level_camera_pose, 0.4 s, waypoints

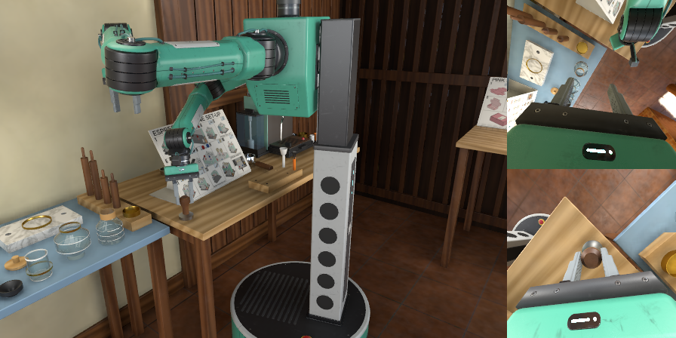R -246 563 1209, 7 96 -26, -97 0 -25, 35. L -389 241 1180, -1 100 1, 94 1 -35, 64. Base. Camera 628, -1 35 94, 100 2 0
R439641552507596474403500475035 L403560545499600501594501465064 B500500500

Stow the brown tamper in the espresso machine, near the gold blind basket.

R439624555507596474403500475000 L403560545499600501593501465064
